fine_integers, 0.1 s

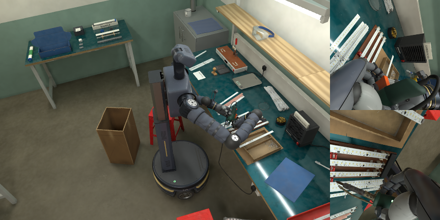R 423 -133 870, -24 87 -42, -51 -48 -71, 25, tips 16 28 124, 22 67 125, 5 69 125, -10 43 56, -22 42 50. L 405 -119 925, 44 -90 8, -73 -30 62, 40, tips 16 -11 125, 15 -88 125, 6 -44 74, -10 -40 66, -22 -39 60. Base. Camera -104 -1379 2293, 1 72 -70, 99 -11 -10
42328,-13348,86977,-20159,4030,5944,2498,1579,2760,12434,2184,6657,12543,489,6858,12535,-1023,4297,5554,-2199,4212,5048,40477,-11861,92497,15493,-3568,10827,3981,1565,-1093,12462,1511,-8771,12544,629,-4378,7424,-986,-4017,6613,-2152,-3926,5998,0,0,0

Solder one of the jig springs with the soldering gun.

42345,-13340,87010,-20170,4080,5966,990,2060,6360,10833,2027,4646,11847,528,4851,11688,-1057,4243,5607,-2137,4225,5131,40415,-11899,92536,15494,-3566,10834,2390,1568,-1861,12412,1561,-7699,12544,629,-4378,7270,-987,-4018,6460,-2152,-3926,5798,1,0,-2
